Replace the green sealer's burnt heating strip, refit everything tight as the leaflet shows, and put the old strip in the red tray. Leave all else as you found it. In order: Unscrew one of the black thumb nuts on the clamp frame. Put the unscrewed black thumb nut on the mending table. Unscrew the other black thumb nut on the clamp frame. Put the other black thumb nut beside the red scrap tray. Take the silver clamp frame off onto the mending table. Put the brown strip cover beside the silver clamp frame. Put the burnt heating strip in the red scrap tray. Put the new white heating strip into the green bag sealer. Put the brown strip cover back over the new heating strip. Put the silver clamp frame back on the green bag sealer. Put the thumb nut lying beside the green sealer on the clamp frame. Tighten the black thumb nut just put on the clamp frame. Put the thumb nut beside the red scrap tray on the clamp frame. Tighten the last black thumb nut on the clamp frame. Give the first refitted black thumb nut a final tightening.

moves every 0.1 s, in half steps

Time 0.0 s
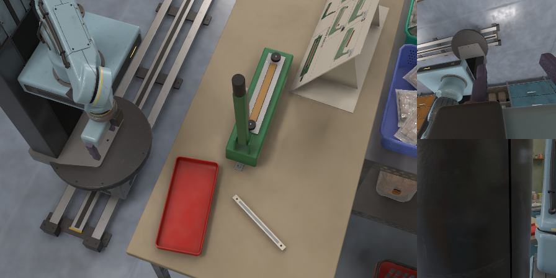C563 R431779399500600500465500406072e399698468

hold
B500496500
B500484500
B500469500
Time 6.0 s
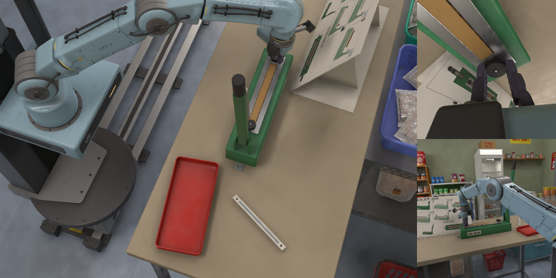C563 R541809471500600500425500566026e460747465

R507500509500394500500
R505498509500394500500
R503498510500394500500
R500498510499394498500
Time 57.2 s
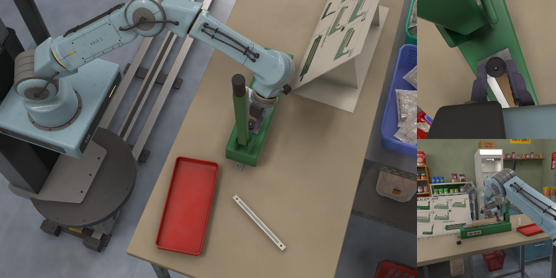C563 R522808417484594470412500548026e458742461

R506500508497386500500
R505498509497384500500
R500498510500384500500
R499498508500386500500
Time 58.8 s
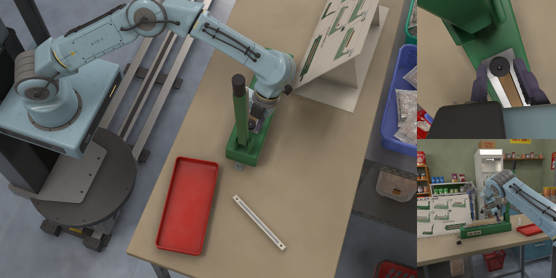C563 R522808415478594474424501565037e458743461

R485502487501618502500
R484502492500616500500
R482500499502616499500
R484500502502604499493
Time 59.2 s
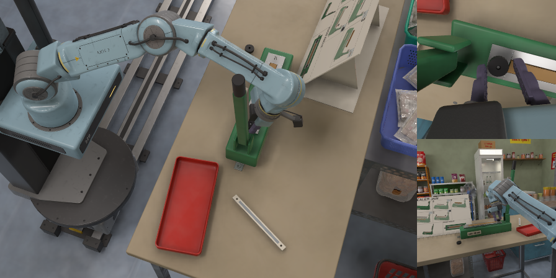C563 R519808414466594500502501600037e464752453

R490500503501562502500
R498502504501508502487
R505500503502448499500
R510500500499402498500
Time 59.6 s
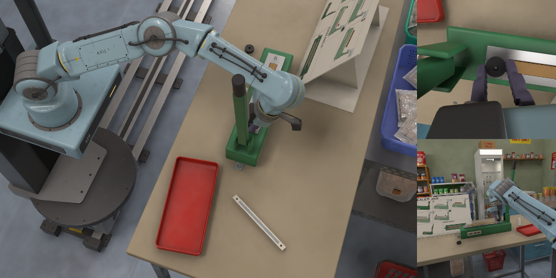C563 R519808415466594497492500600027e464752453

R511500501500384500500
R512500503500382500494
R511500504500382500500
R508500507498382501500
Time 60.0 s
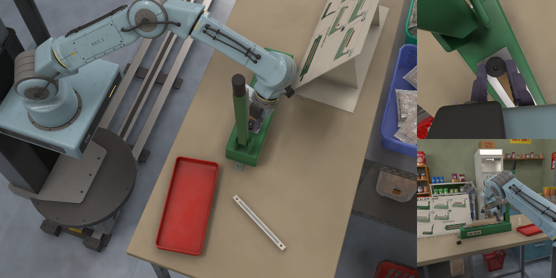C563 R521808416482594472417500556026e459744461

R506500508498382501500
R505498509498384501500
R503498510498384501500e446430474
R500498510498384501500e446436454
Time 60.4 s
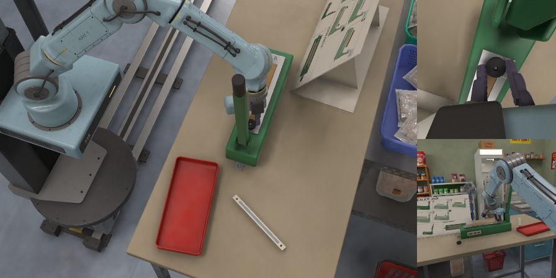C563 R522808419510594467404500471026e448729461

R497498510500388500500e450446443
R496498508500396500500
R501498507498434501500
R507498505498482501511
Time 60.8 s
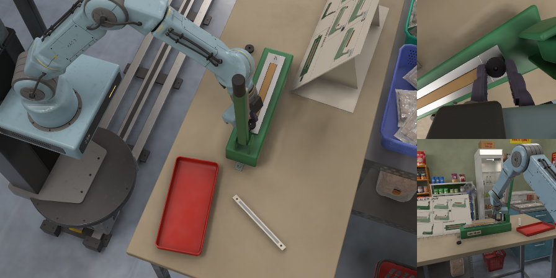C563 R521808421527594479437500422026e439720449

R513498500500536500500
R515498493500582500500
R509502488500606500500
R505500483500614500500
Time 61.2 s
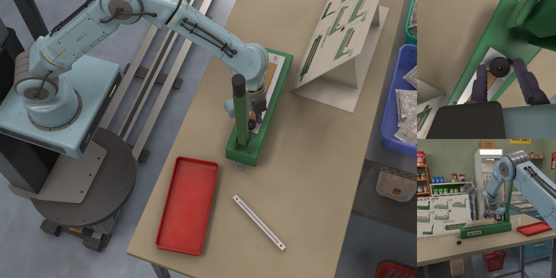C563 R523808420513594469407500462037e446726458

R501500482500616500500
R498502481500614500500
R494502482501616502500
R489502483501616502500
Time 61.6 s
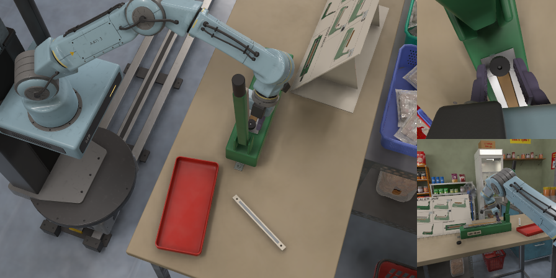C563 R523808415480594472419500558037e457741461

R486502485500614500500
R483502491500616500500
R481502495503616500500
R482500499503616500493
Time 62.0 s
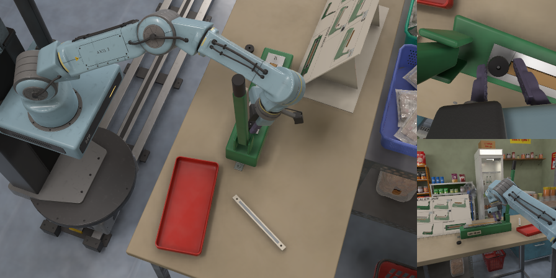C563 R519808414466594497493500600037e463752454

R487500503500582500500
R495502504500530500488
R504500505500470500500
R509500498500418500500
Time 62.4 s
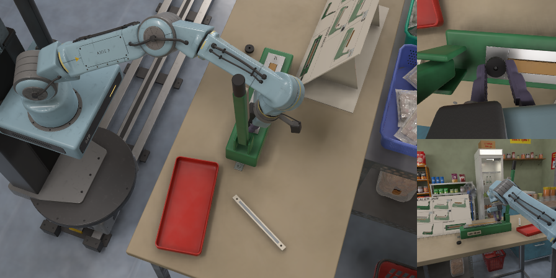C563 R519808415466594499499500600027e464753452

R511500501500390500500
R512500503500382500494
R511500504500382500500
R509500505500384500500
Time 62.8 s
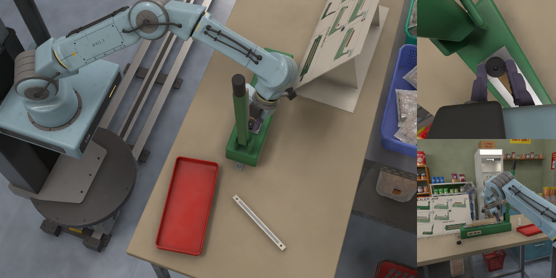C563 R521808416479594473422501563026e459745460

R509500508500384503500
R506500511500384503500
R503498510500386500500
R500498510500386500500
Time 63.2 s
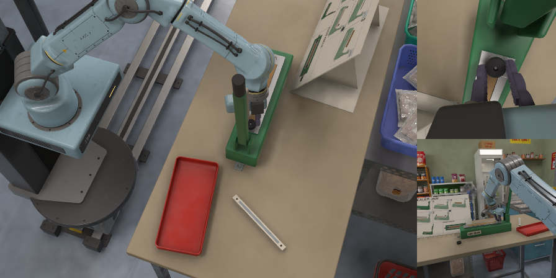C563 R522808419508594467402501479026e449730462

R497498510498388501500
R497498510498390501500
R498498507498418501500
R500498503500462500500
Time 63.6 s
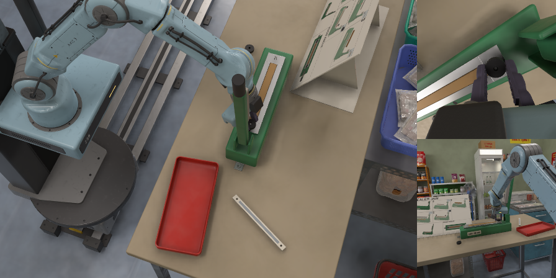C563 R521808421527594479438500422026e439720450

hold
hold
R505496503500502500511
R508496504500508500500
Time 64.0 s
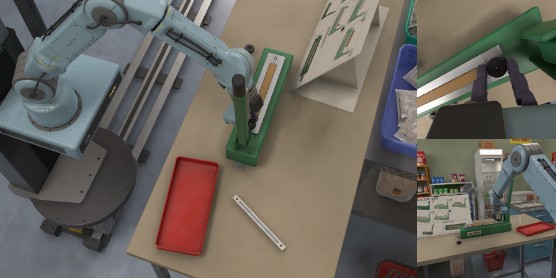C563 R522808421527594479439500421033e439719450

R510498497500546500500
R510500490500586500500
R510502490500606500500
R505502483501614502500
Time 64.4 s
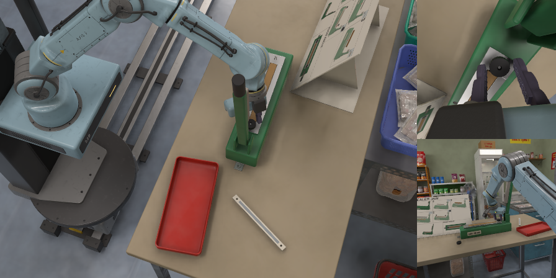C563 R523808419509594467403500475037e446726460

R501502482501616502500
R498500481498616501500
R494500482498616501500
R489502483500618500500
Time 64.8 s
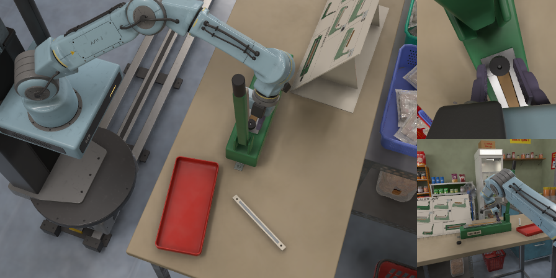C563 R523807416483594470413500550037e458742462

R485502487502616499500
R483502491502616499500
R481502495503618500500
R483502501501612502493
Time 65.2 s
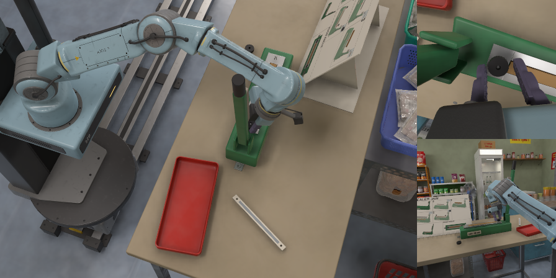C563 R519808414466594498495500600037e464752454

R488500504501576502500
R497500505502526499485
R502500503502466499500
R510500500500412500500
